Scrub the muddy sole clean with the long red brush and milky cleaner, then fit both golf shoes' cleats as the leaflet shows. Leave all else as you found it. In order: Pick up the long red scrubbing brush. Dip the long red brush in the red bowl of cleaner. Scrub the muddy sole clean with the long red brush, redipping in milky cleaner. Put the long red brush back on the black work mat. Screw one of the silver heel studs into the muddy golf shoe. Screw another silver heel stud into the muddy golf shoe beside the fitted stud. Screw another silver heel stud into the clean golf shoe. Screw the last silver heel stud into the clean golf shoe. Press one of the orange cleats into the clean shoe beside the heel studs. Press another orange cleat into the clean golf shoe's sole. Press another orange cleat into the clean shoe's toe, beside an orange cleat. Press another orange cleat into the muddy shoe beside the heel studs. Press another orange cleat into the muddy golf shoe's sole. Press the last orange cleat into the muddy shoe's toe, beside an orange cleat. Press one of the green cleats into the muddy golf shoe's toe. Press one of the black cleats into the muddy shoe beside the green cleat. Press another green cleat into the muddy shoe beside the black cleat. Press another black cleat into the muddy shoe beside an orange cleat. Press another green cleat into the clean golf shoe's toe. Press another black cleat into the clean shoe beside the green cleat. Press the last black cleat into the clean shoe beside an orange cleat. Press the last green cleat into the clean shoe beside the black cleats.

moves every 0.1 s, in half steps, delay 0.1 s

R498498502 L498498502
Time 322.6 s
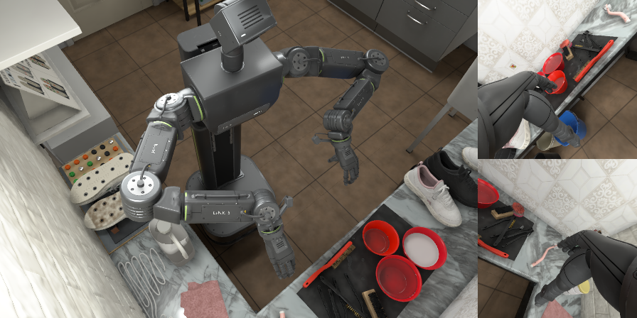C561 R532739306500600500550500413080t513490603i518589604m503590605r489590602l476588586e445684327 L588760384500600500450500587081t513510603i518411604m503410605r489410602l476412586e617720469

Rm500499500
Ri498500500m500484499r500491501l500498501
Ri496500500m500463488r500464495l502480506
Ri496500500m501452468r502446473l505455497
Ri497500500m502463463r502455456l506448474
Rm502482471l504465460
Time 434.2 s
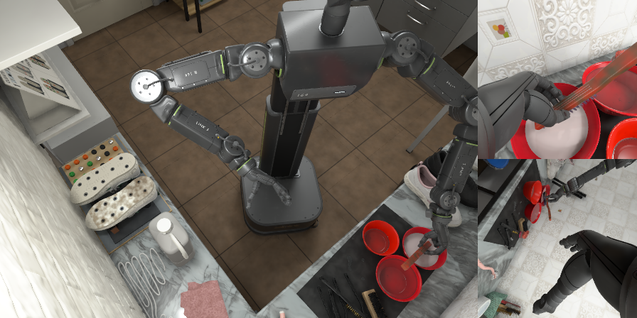C561 R524736343510542410599499511080t512482599i518596601m504598601r489598597l476595580e438684411 L665796327456585472441496581014t515474605i520449605m505447605r491464547l482465543e680707412

L494500512
L494500512
hold
hold
hold
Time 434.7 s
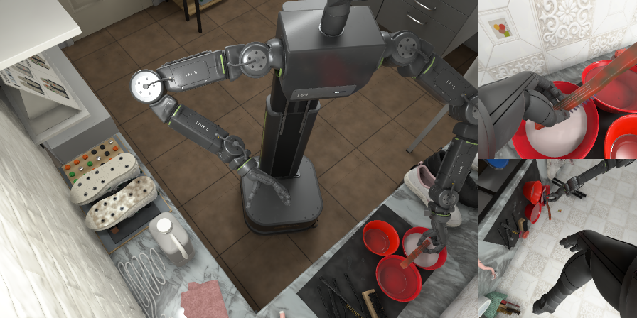C561 R524736343510542410599499511080t512482599i518596601m504598601r489598597l476595580e438684411 L665796329456585472441496580014t515474605i520449605m505447605r491464547l482465543e681707413

L496498508
L493496514498500502500
hold
hold
L502498498
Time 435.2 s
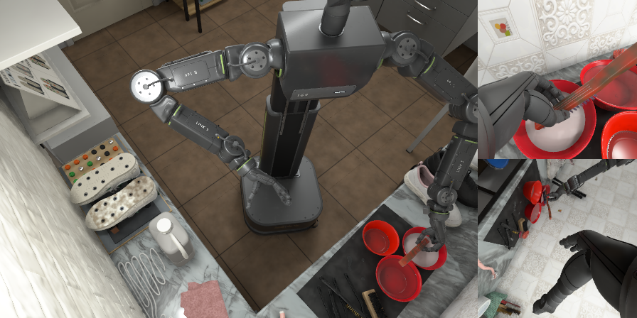C561 R524736343510542410599499511080t512482599i518596601m504598601r489598597l476595580e438684411 L664795330455585471441496581014t515474605i520449605m505447605r491464547l482465543e681707415

L506500492
L509500486
L509498486
L508498490
hold
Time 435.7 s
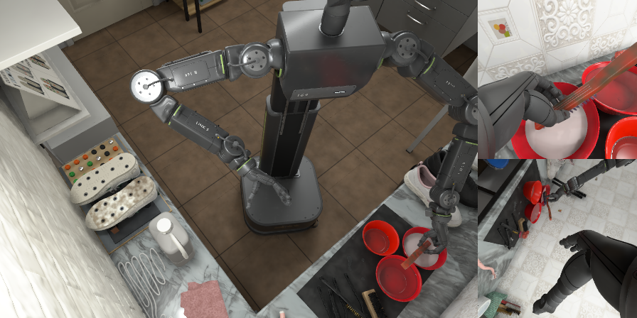C561 R524736342510542410599499511080t512482599i518596601m504598601r489598597l476595580e438684411 L665796327455585472441496581014t515474605i520449605m505447605r491464547l482465543e680707413

L498498506
L492494512
L492480512
L496460508
L498432502
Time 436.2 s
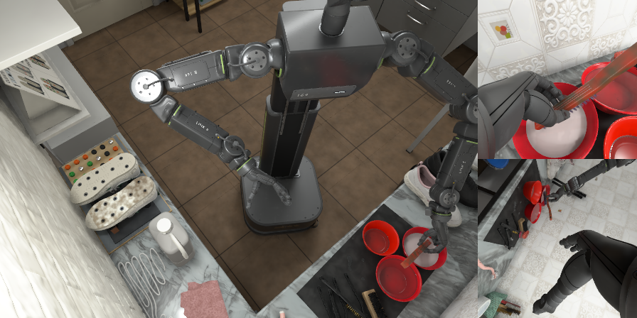C561 R524736343510542410599499511080t512482599i518596601m504598601r489598597l476595580e438684411 L665793329455585471441496580014t515474605i520449605m505447605r491464547l482465543e682705414

L498410502500502500500e530422501
L490402504500504500500
L480406507498510498500
L470422507492520494500
L462438507488532490500
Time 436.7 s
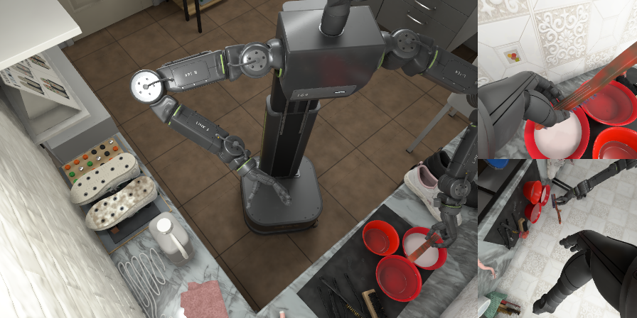C561 R524736343510542410599499511080t512482599i518596601m504598601r489598597l476595580e438684411 L662775329455585472444498583014t515474605i520449605m505447605r491464547l482465543e688691417

L456450508484538489500
L452456508484540489500
L448460508484542489500
L446460508484542489500
L444460508482542489500
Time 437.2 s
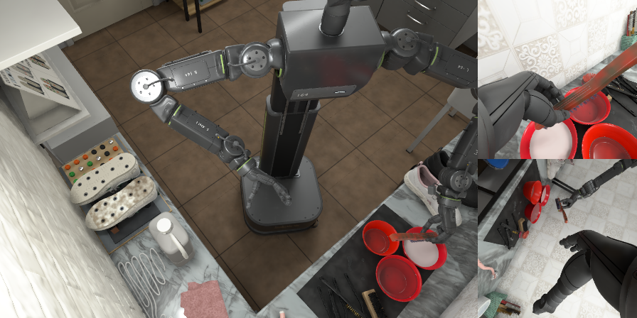C561 R524736343510542410599499511080t512482599i518596601m504598601r489598597l476595580e438684411 L652765330456586475471512595014t515474605i520449605m505447605r491464547l482465543e689688420

L444460510482540489500
L446460510482540489500
L446462510484540489500
L446460508484542489500
L446460508484542489500
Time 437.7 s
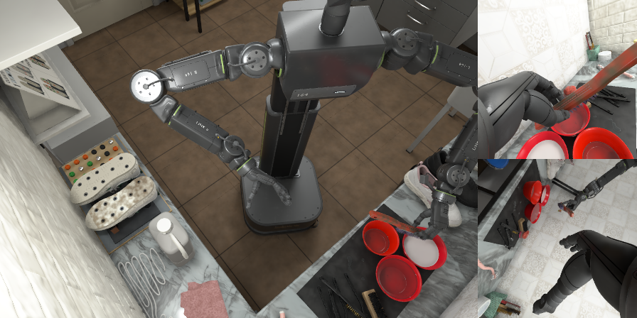C561 R524736343510542410599499511080t512482599i518596601m504598601r489598597l476595580e438684411 L641757332456587477501526597014t515474605i520449605m505447605r491464547l482465543e690687421

L446460508482542489500
L446462510484540489500
L446460510484540489500
L446460510484540489500
L446460508482540489500
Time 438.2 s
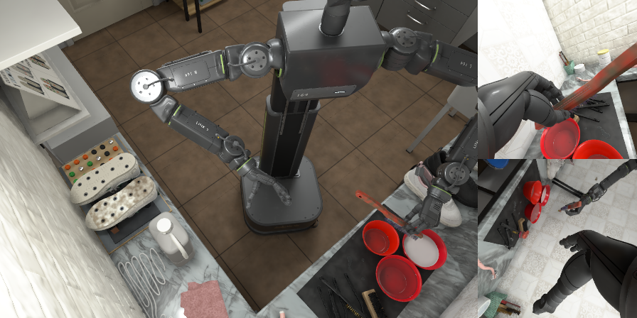C561 R524736343510542410599499511080t512482599i518596601m504598601r489598597l476595580e438684411 L629749334458588479532536588014t515474605i520449605m505447605r491464547l482465543e690683418

L444460508484540489500
L444460510484542489500
L446460510484542489500
L446462510484542489500e491486474
L446462510484540489500
